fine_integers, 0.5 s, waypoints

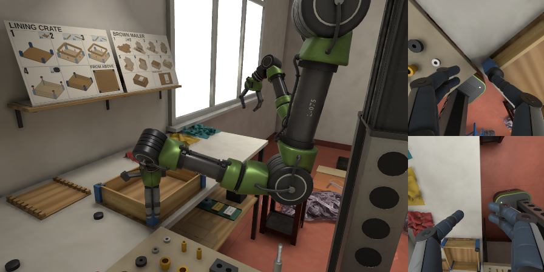R 375 -474 288, 9 -1 -100, -99 11 -9, 44, tips 0 -31 146, 12 30 146, -12 30 146. L 484 256 100, 3 -2 -100, 59 -81 4, 57, tips 0 38 145, 12 -37 146, -12 -37 147. Base. Camera 76 832 553, 37 -88 -31, -92 -39 2
37482,-47437,28782,-20604,22909,-967,4359,0,-3088,14561,1152,2982,14644,-1151,2981,14644,48433,25605,9994,29570,9635,265,5718,0,3758,14454,1152,-3679,14642,-1151,-3662,14674,0,0,0

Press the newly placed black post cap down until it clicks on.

37661,-47362,28803,-20618,22927,-967,4406,0,-3110,14585,1152,3038,14686,-1152,3038,14686,48239,25737,10511,29867,9796,-1,5832,0,3838,14723,1152,-3791,14626,-1151,-3699,14678,7,5,2
